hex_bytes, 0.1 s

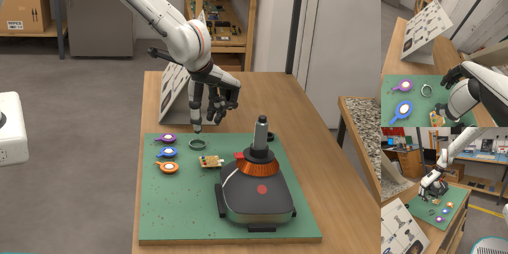R 60 598 1184, -1 100 0, 57 1 82, 56, tips 21 27 177, 34 105 178, 9 105 178, -14 57 94, -30 55 85. Base. Camera 720, 1 46 89, 100 -3 0

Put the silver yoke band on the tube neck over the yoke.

88684D8D180080080095E800800800800800800800800800800800800800800800800800800
